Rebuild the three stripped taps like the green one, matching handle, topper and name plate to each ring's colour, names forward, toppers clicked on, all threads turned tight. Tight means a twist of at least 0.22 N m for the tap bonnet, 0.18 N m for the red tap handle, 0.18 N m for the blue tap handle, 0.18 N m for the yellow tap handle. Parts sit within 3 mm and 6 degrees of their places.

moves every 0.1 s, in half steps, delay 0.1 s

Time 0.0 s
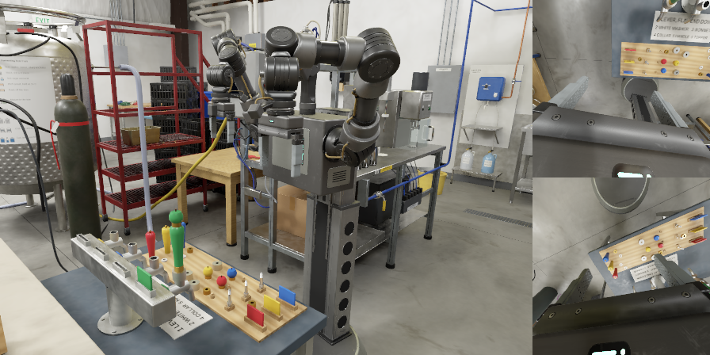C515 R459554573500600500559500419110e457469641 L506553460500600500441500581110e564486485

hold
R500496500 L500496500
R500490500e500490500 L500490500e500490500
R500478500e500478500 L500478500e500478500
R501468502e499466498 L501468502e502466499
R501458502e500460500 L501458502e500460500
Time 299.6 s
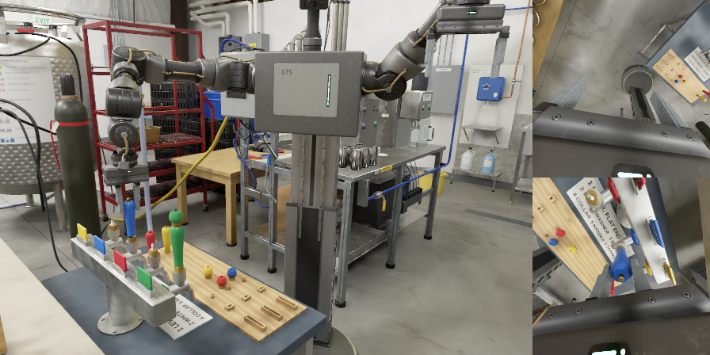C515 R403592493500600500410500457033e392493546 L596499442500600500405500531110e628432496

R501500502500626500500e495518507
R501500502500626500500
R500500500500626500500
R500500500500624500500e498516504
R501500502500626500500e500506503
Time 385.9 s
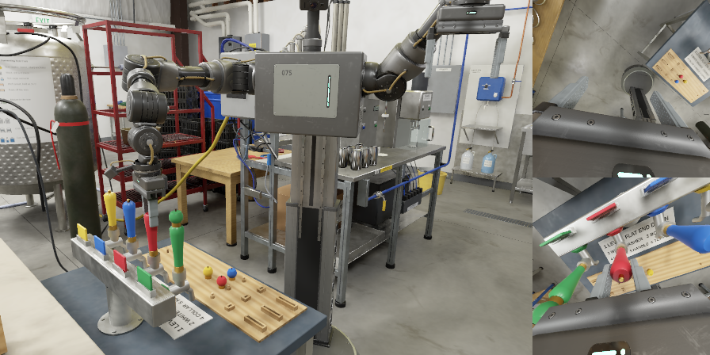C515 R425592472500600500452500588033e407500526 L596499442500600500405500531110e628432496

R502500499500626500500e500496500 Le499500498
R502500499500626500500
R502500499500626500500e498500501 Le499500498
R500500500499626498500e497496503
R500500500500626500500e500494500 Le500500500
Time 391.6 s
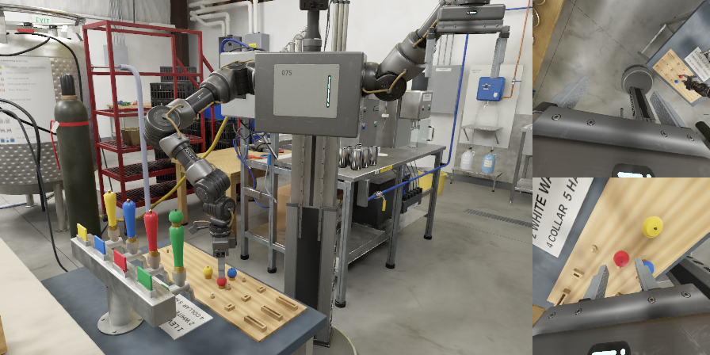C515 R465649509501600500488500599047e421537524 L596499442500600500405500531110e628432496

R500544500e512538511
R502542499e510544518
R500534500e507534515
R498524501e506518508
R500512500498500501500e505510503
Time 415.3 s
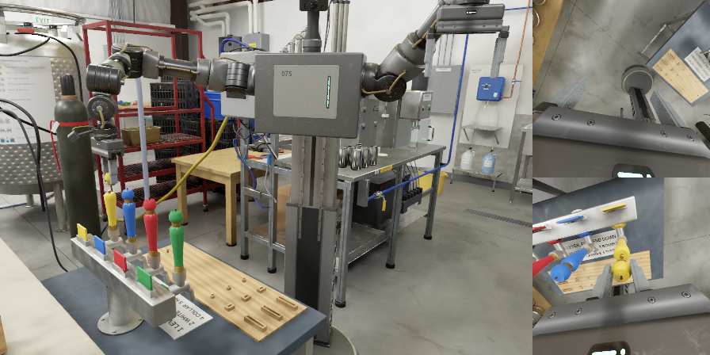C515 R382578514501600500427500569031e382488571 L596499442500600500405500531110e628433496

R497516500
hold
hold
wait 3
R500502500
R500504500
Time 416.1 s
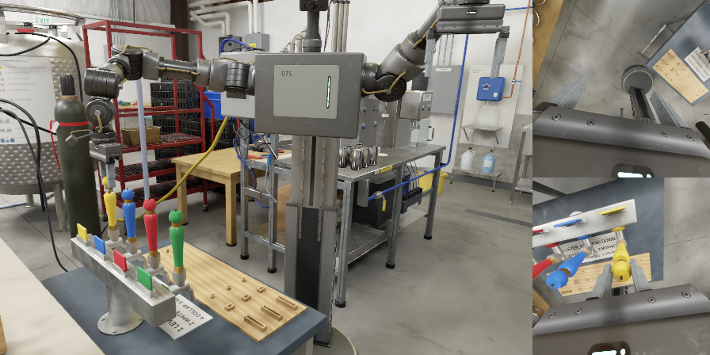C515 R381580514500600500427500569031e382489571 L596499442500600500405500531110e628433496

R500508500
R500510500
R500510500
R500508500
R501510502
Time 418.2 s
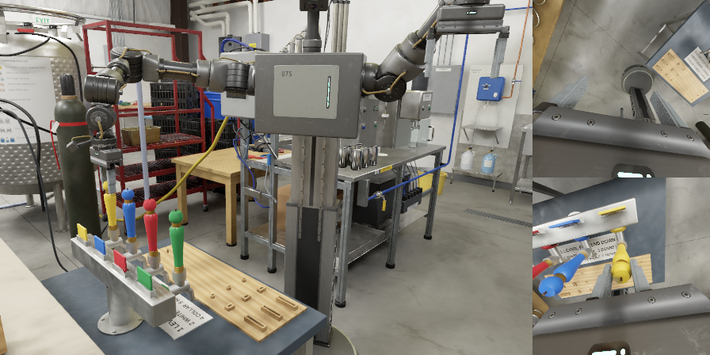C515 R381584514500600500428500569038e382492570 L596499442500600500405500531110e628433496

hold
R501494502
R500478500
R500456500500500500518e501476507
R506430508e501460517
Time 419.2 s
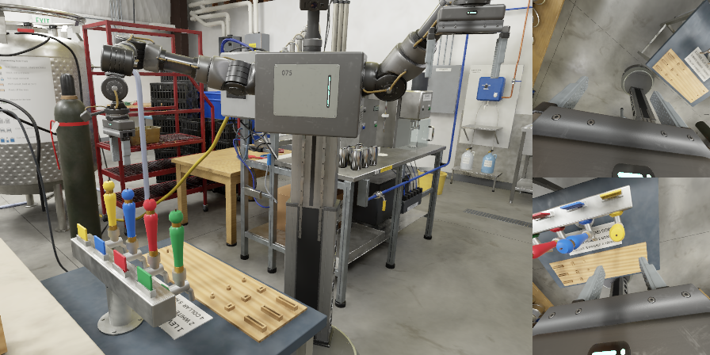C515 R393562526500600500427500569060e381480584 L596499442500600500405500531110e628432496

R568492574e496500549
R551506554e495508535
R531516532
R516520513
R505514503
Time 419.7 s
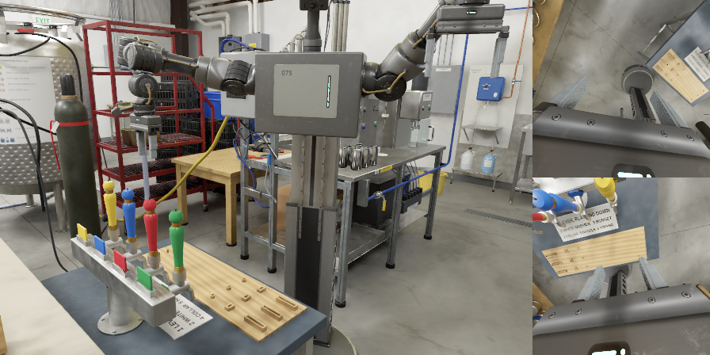C515 R405563538500600500427500569060e380481591 L596499442500600500405500531110e628433496

hold
R500502500
hold
hold
hold
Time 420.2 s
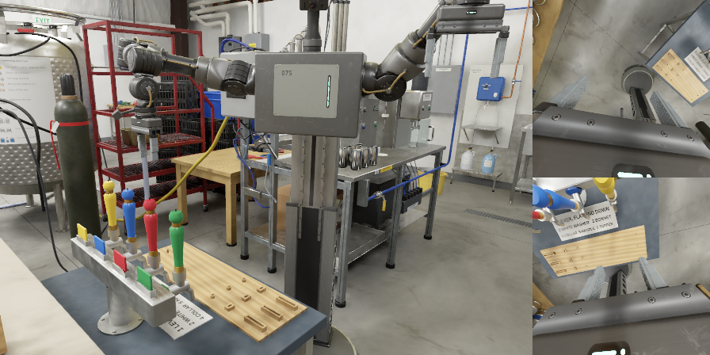C515 R405564538500600500427500569060e380482591 L596499442500600500405500531110e628433496

hold
hold
hold
hold
hold
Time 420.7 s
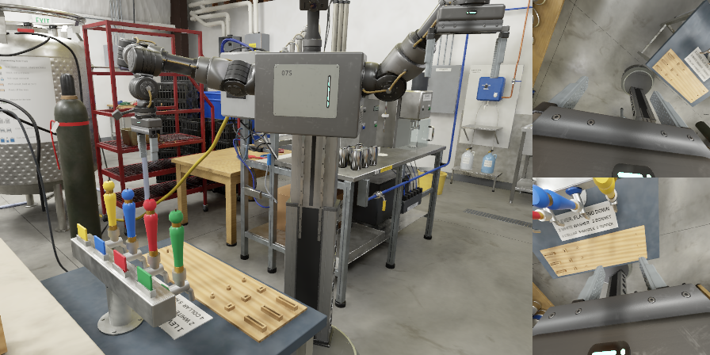C515 R405564538500600500427500569060e380482591 L596499442500600500405500531110e628433496

hold
hold
hold
hold
hold
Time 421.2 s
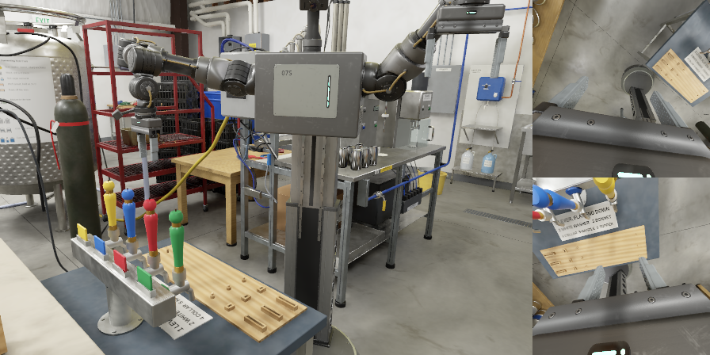C515 R405564538500600500427500569060e380482591 L596499442500600500405500531110e628433496

done
